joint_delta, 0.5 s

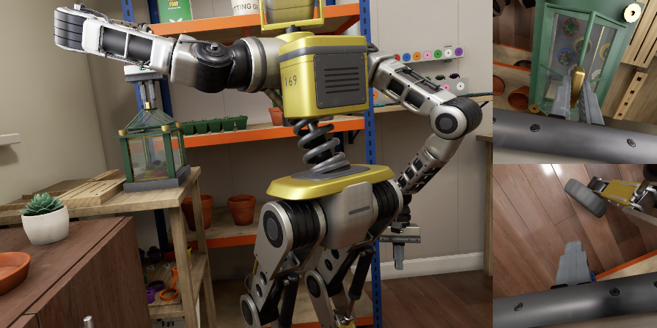R joints -58 11 4 100 -158 48 -150, -23 -270 528, -9 11 -99, 64 77 3, 0. L joints 137 62 -119 107 -66 99 16, 384 306 1073, -3 2 -100, 42 91 0, 12. Torso joints 379. Base. Camera -675 497 1033, 89 -42 -17, -44 -89 -10

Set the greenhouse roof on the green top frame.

R500500500500500500500501 L479500492508487487503488 B500500500
